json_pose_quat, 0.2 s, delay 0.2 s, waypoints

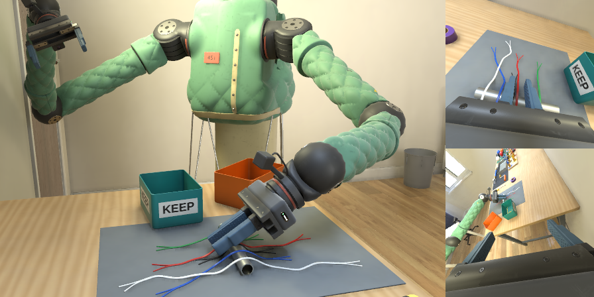R 769 -209 306, 52 65 -55, 58 -74 -33, 110. L 1063 331 24, 51 -67 -53, -79 -61 0, 20. Camera 1665 565 352, -91 -34 -25, -35 94 0
{"right": {"position": [0.769, -0.209, 0.306], "rotation": [0.287, -0.854, -0.213, -0.377], "gripper": 0.110}, "left": {"position": [1.063, 0.331, 0.024], "rotation": [0.214, 0.785, -0.388, 0.433], "gripper": 0.020}}

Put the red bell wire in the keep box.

{"left": {"position": [1.064, 0.331, 0.024], "rotation": [0.215, 0.781, -0.394, 0.433], "gripper": 0.000}}
